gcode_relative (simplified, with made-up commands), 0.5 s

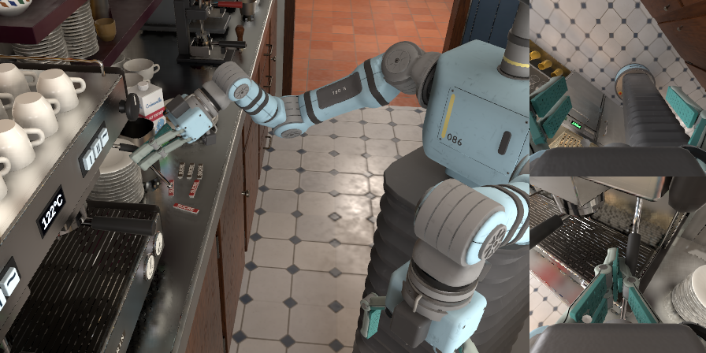R 560 -421 1244, 85 -15 -50, -18 -98 0, 0. L 551 215 1284, 0 0 -100, 0 -100 0, 120. Camera 904 371 1821, -51 -62 -60, -77 63 1

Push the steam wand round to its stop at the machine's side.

T1 G91 G1 X-0.8 Y-28.6 Z0.3 A0.1 B0.5 C5.4 S0.2
T2 G91 G1 X0.1 Y-0.9 Z0.3
